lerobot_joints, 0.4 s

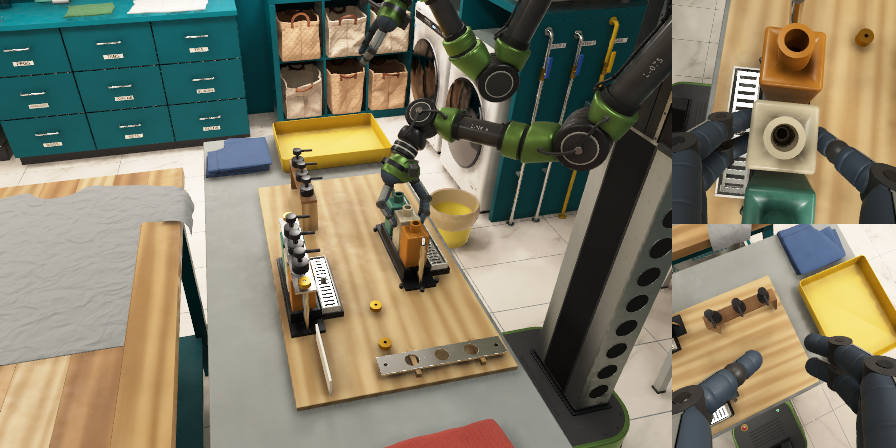R joints 16 11 136 36 -113 107, 515 -304 406, 43 -25 -87, -35 -93 9, 36, tips 0 -27 146, 12 25 146, -12 25 146. L joints -45 16 74 -46 -80 -141, 491 -8 116, -2 49 -87, 100 1 -2, 44, tips 0 30 144, 12 -31 146, -12 -31 146. Torso joints 838. Base. Camera 856 943 835, -16 -79 -59, -98 21 -1
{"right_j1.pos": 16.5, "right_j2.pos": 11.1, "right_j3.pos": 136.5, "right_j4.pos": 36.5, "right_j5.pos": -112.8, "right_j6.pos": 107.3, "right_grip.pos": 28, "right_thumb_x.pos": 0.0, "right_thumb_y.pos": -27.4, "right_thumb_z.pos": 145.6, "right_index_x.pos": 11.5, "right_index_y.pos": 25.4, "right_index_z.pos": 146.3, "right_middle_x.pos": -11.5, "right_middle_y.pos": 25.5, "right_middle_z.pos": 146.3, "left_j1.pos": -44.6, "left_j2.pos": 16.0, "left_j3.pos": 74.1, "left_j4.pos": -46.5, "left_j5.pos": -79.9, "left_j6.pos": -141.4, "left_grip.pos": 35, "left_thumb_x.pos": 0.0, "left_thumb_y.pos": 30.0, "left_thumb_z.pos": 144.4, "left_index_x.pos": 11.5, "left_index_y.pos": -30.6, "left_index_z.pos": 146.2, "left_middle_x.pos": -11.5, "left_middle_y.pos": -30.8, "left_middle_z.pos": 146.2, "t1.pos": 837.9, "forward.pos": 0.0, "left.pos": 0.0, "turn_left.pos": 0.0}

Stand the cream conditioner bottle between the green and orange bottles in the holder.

{"right_j1.pos": 16.4, "right_j2.pos": 11.1, "right_j3.pos": 136.4, "right_j4.pos": 36.5, "right_j5.pos": -112.7, "right_j6.pos": 107.3, "right_grip.pos": 29, "right_thumb_x.pos": 0.0, "right_thumb_y.pos": -28.0, "right_thumb_z.pos": 145.5, "right_index_x.pos": 11.5, "right_index_y.pos": 25.7, "right_index_z.pos": 146.4, "right_middle_x.pos": -11.5, "right_middle_y.pos": 25.8, "right_middle_z.pos": 146.4, "left_j1.pos": -44.6, "left_j2.pos": 16.0, "left_j3.pos": 73.8, "left_j4.pos": -46.5, "left_j5.pos": -79.6, "left_j6.pos": -141.2, "left_grip.pos": 41, "left_thumb_x.pos": 0.0, "left_thumb_y.pos": 34.6, "left_thumb_z.pos": 144.9, "left_index_x.pos": 11.5, "left_index_y.pos": -35.5, "left_index_z.pos": 146.4, "left_middle_x.pos": -11.5, "left_middle_y.pos": -35.6, "left_middle_z.pos": 146.4, "t1.pos": 837.9, "forward.pos": 0.0, "left.pos": 0.2, "turn_left.pos": 0.0}
